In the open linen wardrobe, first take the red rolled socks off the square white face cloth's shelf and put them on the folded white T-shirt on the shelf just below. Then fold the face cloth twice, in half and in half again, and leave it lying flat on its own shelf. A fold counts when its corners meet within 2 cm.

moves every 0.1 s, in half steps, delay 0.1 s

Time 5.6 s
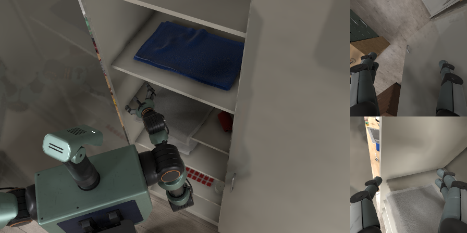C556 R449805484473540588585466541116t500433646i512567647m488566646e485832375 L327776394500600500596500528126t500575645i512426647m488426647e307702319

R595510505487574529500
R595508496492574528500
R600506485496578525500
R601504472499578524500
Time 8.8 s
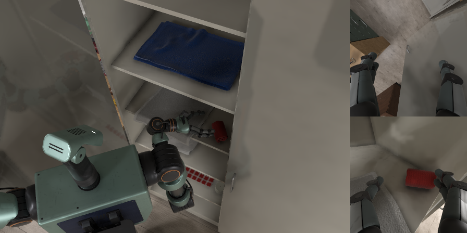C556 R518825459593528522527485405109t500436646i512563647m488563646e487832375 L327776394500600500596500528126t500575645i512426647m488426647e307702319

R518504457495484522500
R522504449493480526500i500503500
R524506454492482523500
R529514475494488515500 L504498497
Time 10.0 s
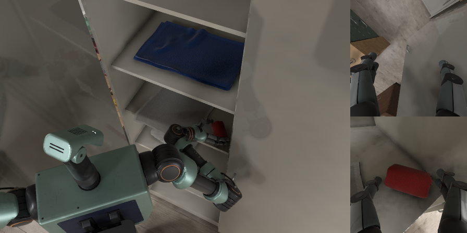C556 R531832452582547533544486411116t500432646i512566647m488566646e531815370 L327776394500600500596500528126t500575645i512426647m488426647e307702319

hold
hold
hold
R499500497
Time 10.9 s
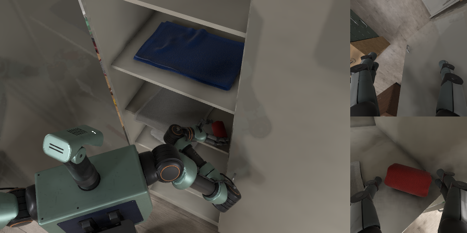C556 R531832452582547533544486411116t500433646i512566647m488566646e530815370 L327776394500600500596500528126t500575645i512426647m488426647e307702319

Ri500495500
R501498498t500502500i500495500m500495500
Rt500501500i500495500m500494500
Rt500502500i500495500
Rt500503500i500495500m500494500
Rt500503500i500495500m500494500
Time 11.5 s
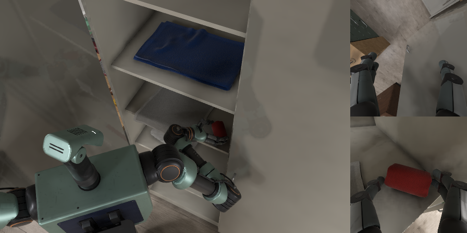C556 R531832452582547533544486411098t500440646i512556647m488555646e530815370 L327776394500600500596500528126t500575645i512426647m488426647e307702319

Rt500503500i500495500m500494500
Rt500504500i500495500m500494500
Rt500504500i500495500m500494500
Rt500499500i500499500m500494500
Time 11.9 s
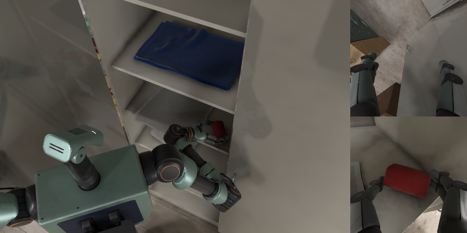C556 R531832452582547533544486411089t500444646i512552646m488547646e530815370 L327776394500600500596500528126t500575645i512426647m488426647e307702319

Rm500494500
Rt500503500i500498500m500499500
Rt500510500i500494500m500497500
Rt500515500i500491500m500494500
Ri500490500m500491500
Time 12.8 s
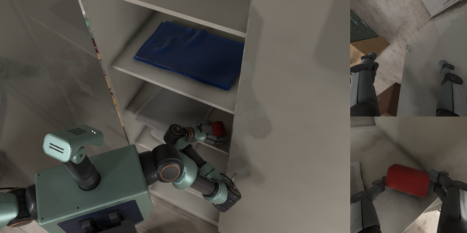C556 R531832452582547533544486411081t500448645i512549646m488543646e530815370 L327776394500600500596500528126t500575645i512426647m488426647e307702319

R496488495503494495500
R488470493509484482500
R479456471511492479500
R472448433507518488500t500513500i500489500m500490499
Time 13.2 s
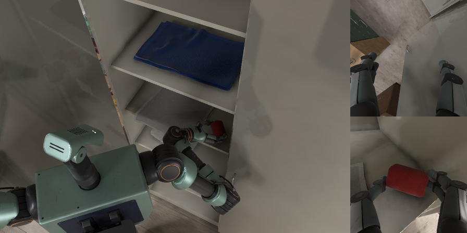C556 R528827450584537540548486413077t500450645i512547647m488541647e523819362 L328776395500600500596500528126t500575645i512426647m488426647e307702319

R468462411499538497500
R462494404494542503500
R462530405486532509500i500489499m500490499
R468558415477516513500
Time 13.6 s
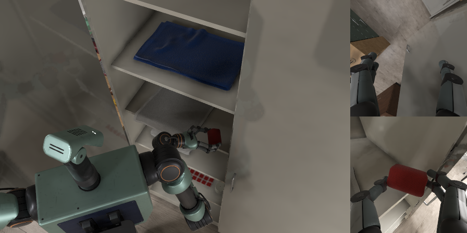C556 R521824432590539518526483405074t500452645i512546647m488540646e492828350 L327776394500600500596500528126t500575645i512426647m488426647e307702319

R476582433472496515500
R486602459472476515500
R488610489477460513500
R485610519484448510500
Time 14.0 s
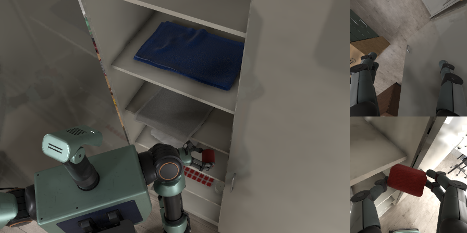C556 R515846421583552519540466415071t500453645i512545646m488538646e484821333 L327776394500600500596500528126t500575645i512426647m488426647e307702319

R484604544489444508500t500512500i500488500m500490499
R486598556493440505500
R490578549495450504500
R495540527498472504500
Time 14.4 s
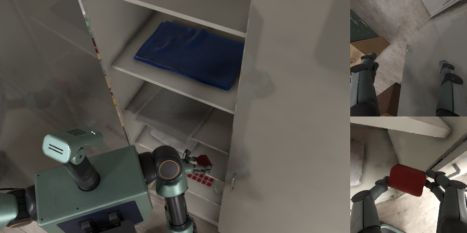C556 R512865430570556544569463438069t500454646i512543647m488537646e494817330 L327776394500600500596500528126t500575645i512426647m488426647e307702319

R501508507501492503500
hold
hold
Rt500509499i500490499m500493499
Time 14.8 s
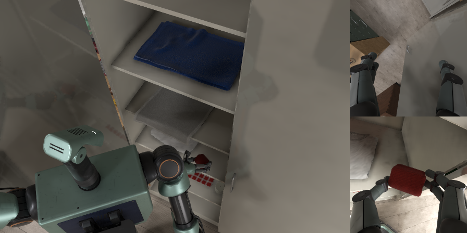C556 R512868432566557549574464443067t500455646i512543647m488536647e496817330 L327776394500600500596500528126t500575645i512426647m488426647e307702319

Rt500508499i500491499
R502498501t500507499m500494499
R501498503t500506500i500492499
Rt500506500i500493499m500495499
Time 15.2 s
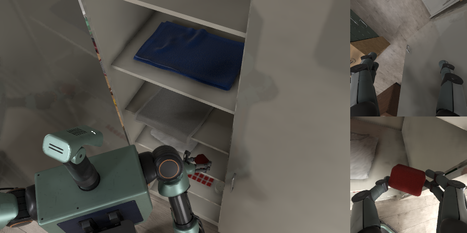C556 R512868433566557549574464443067t500455645i512542647m488536646e496817330 L327776394500600500596500528126t500575645i512426647m488426647e307702319

Rt500505500i500494499m500496499
hold
R503500499t500506500m500496500
R503506499 L503504499
R503516499t500507500i500493500m500495500e500516500 L503516499e500518500
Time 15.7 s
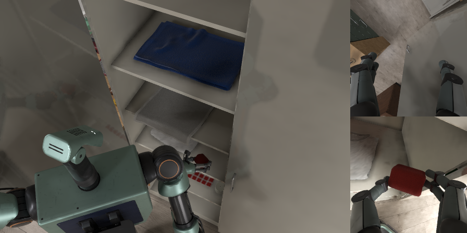C556 R512869433566557549574464443068t500455645i512543646m488537646e496817330 L327777394500600500596500528126t500575645i512426647m488426647e307702319

R501530498m500494499e501534498 L503530499e503532499
R501542498i500492500e500542500 L501542498e500544500
R501550498t500508500e499544502 L501550498e490554502
R500550500e499544502 L501550498e490552502
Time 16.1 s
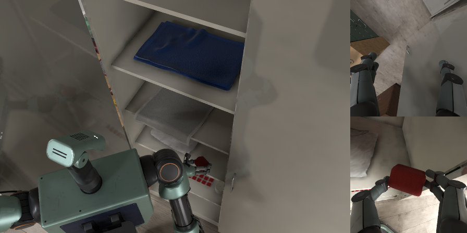C556 R512879433566557549574464443068t500454645i512543647m488536646e496826330 L327787394500600500596500528126t500575645i512426647m488426647e306712319

R500546500i500492499e499542502 L500544500e495546502
R502538501e502540501 L501538498e500540500
R503536499e503540499 L503536499e503538499
R503540499e500540500 L503540499e500540500
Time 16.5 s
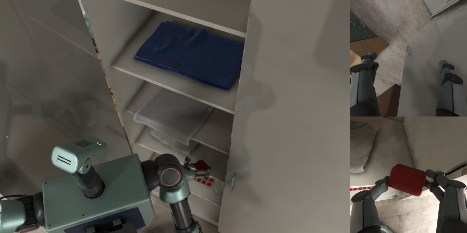C556 R512887433566557549574464443068t500455645i512543647m488536646e496835331 L327795394500600500596500528126t500575645i512426647m488426647e305721320

R501542498e500540500 L503540499e500542500
R500538500e500540500 L501536498e503538499
R501538498e500540500 L501538498e501540498
R501538498e500540500 L503538499e500540500
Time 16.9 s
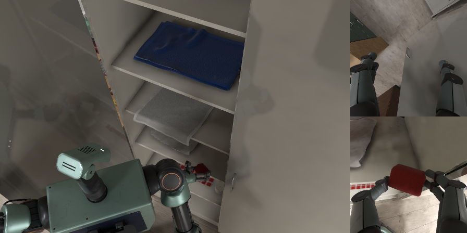C556 R512896433566557549574464443068t500455645i512543647m488536646e496844331 L327804394500600500596500528126t500575645i512426647m488426647e305730320

R501538498e500540500 L503538499e503538499
R502530501e503540499 L501530498e510530498
R503520499e503532499 L501518498e513520496
hold
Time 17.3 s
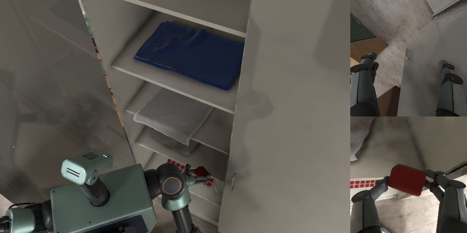C556 R512903433566557549573464443068t500455645i512543647m488536646e496852330 L327811394500600500596500528126t500575645i512426647m488426647e307737319

hold
hold
hold
hold
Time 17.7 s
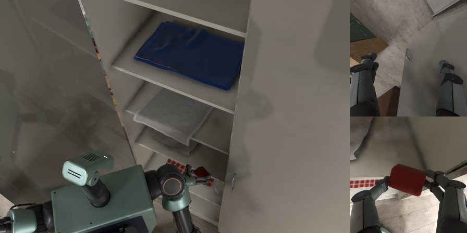C556 R512903433566557549573464443068t500455645i512543647m488536646e496852330 L327811394500600500596500528126t500575645i512426647m488426647e307737319

R488492544511490497500
R477486587522480493500
R469482601524476492500
R466482600524474492500
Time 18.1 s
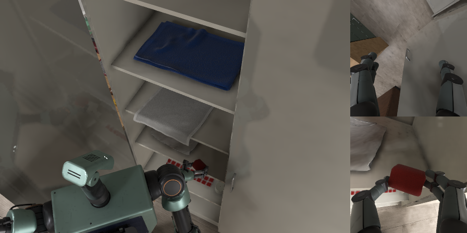C556 R506900451560546565580468448068t500455645i512543647m488536646e494857337 L327811394500600500596500528126t500575645i512426647m488426647e307737319

R461488599523474494500
R460494599520474497500t500507500i500493499m500495499
R458496598516474499500
R458496598515476501500
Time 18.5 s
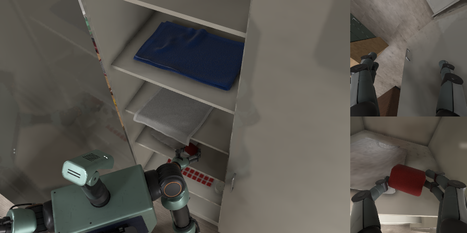C556 R498898470549535580587472459068t500455645i512543646m488536646e492862349 L327811394500600500596500528126t500575645i512426647m488426647e307737319

R458492598516478504500
R457492595513478505500
R458510589509478505500
R466530582503478506500
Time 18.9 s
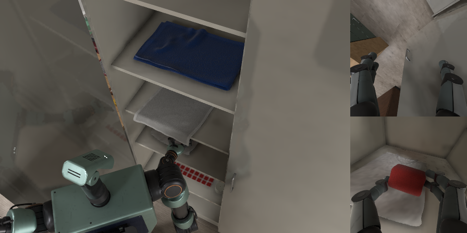C556 R488898492534528590593478471068t500455645i512543646m488536646e490866365 L327811394500600500596500528126t500575645i512426647m488426647e307737319

R497534575497486505500
R525528569494496503500
R530524550494500503500
R521524529494500503500
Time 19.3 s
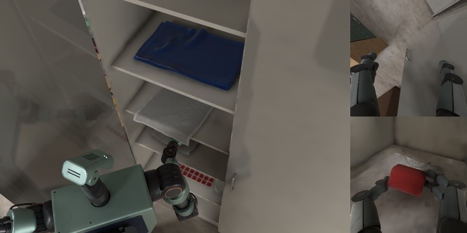C556 R490905507528531591595480477068t500454645i512543646m488536646e492867379 L327811394500600500596500528126t500575645i512426647m488426647e307737319

R510514512
hold
hold
hold
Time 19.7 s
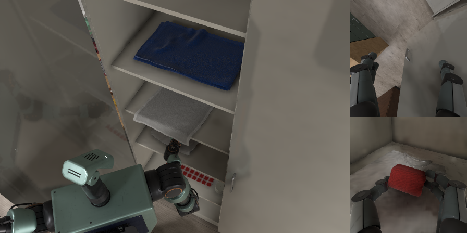C556 R491907509528533590595480478068t500454645i512543646m488536646e493866382 L327811394500600500596500528126t500575645i512426647m488426647e307737319

hold
hold
R501500498
R500500496
hold
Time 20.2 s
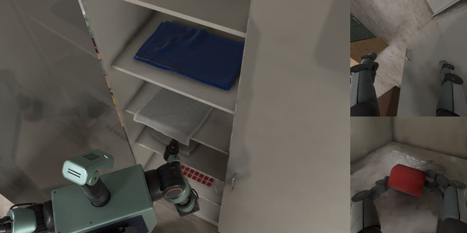C556 R491908509528533590595480478068t500454645i512543646m488536646e493866382 L327811394500600500596500528126t500575645i512426647m488426647e307737319

hold
hold
R503502499t500504500i500496500m500497500
R503504499t500499500i500499500m500499500
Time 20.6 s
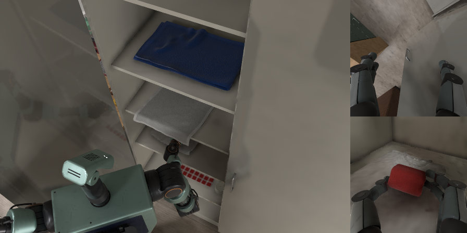C556 R491908509528533590595480478068t500454645i512543646m488537646e493866382 L327811394500600500596500528126t500575645i512426647m488426647e307737319

Rt500498500i500502500m500502500
R501502498t500497500i500503500m500503500
Rt500497500i500504500m500504500
Rt500493500i500507500m500512500
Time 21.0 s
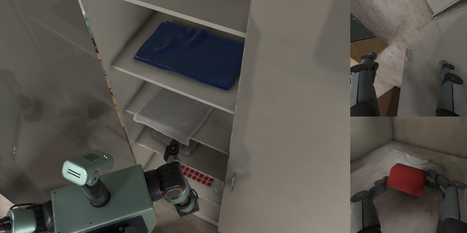C556 R491908509528533590595480478074t500451645i512546646m488539646e492866382 L327811394500600500596500528126t500575645i512426647m488426647e307737319

Rt500486500i500515500m500520500
Ri500512500m500518500
Rt500493500
R499496493i500503500
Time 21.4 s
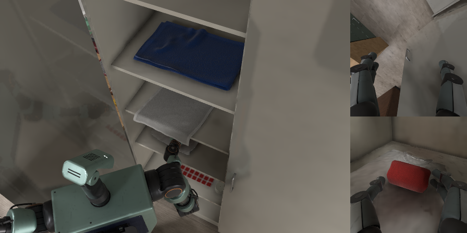C556 R491908508528533590595480478103t500438646i512559647m488559647e492866382 L327811394500600500596500528126t500575645i512426647m488426647e307737319

R492486464m500502500
R481476433
R476470417 L502498496
R475470415499500502500
